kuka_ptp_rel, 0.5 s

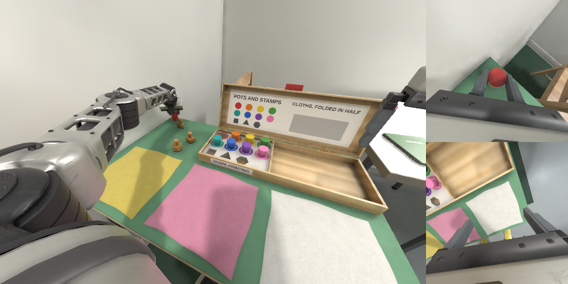R joints 124 27 -102 85 -61 97 -123, 452 -112 249, 0 0 -100, 0 -100 0, 110. L joints 86 53 -98 29 -101 45 31, 594 679 56, 46 47 -76, 71 -70 0, 37. Torso joints 232. Base. Head 36 36. Camera 111 52 401, 65 48 -59, 59 -81 0

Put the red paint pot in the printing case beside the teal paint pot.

R: PTP_REL {A1 0.01, A2 -0.05, A3 0.01, A4 -0.03, A5 0.01, A6 0.02, A7 0.02}
L: PTP_REL {A1 9.04, A2 6.01, A3 -1.24, A4 13.85, A5 -5.56, A6 7.89, A7 4.39}
L: GRIP(32.0)
